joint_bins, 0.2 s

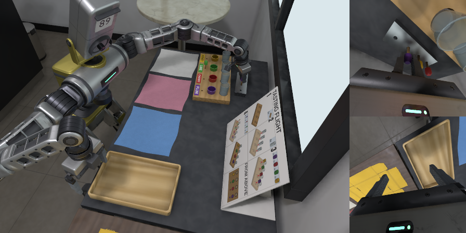R joints 146 84 -115 117 -70 115 -144, 305 -381 982, 0 0 -100, 0 100 0, 110. L joints 102 50 -110 57 90 -74 48, 586 476 844, 22 19 -96, -66 75 0, 19. Torso joints 273. Base. Camera 697 -627 1665, -28 62 -73, 90 43 1

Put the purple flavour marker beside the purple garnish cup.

128 128 128 128 128 128 128 255 131 128 129 127 128 124 127 0 128 128 128 128
